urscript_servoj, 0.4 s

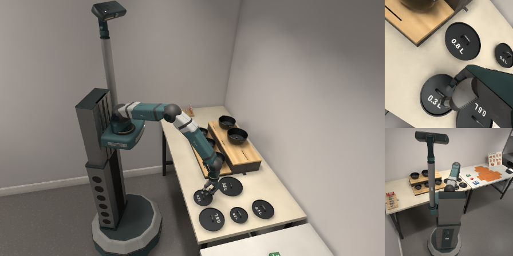R joints 18 66 72 40 -38, 592 -186 48, -54 -21 -81, 77 26 -58, 8, tips 15 30 124, 16 63 125, 6 44 74. Torso joints 753. Base. Camera 538 -1120 1151, -5 82 -57, 99 11 7
servoj([0.3206, 1.1486, 1.2574, 0.7014, -0.6571])
rq_move(233)
set_thumb([0.015, 0.030, 0.124])
set_index([0.016, 0.063, 0.125])
set_middle([0.006, 0.044, 0.074])
set_torso([0.753])
set_base([0.000, 0.000, 0.0000])

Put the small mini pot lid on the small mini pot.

servoj([0.3332, 1.1648, 1.2819, 0.6606, -0.6603])
set_middle([0.006, 0.043, 0.075])
set_base([0.000, 0.000, -0.0001])
